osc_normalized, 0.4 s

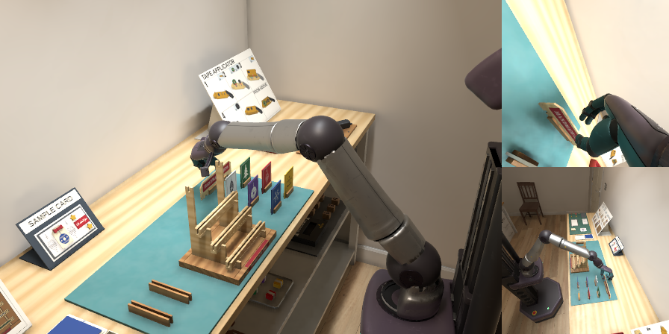R 658 -330 91, -11 -57 -81, 98 -19 0, 25, tips 15 26 124, 24 67 125, 6 67 125, -10 40 66, -22 39 59. Base. Camera 160 902 796, 25 -84 -47, -96 -27 -2

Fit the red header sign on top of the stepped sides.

[0.002, -0.042, -0.020, -0.005, -0.004, -0.003, 0.47, 0.000, 0.000, 0.000, 0.000, 0.000, 0.000, 0.000, 0.000, 0.000, 0.000, 0.000, 0.000, 0.000, 0.000, 0.000, 0.000, 0.000, 0.000]
